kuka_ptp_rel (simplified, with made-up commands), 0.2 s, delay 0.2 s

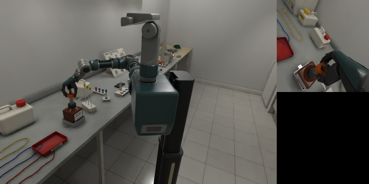R joints 116 91 -114 116 69 -61 38, 477 -390 216, -1 0 -100, 99 -13 -1, 35, tips 16 21 124, 23 71 125, 6 70 124, -10 43 56, -22 42 51. Torso joints 708. Base. Camera 179 655 745, -12 -89 -43, -99 11 5

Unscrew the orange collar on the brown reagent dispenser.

PTP_REL {A1 -1.55, A2 -2.34, A3 0.92, A4 -7.22, A5 17.31, A6 -1.84, A7 -28.62}
GRIP(19.8)
SET_thumb({thumb_x 0.4, thumb_y 1.1, thumb_z -0.5})
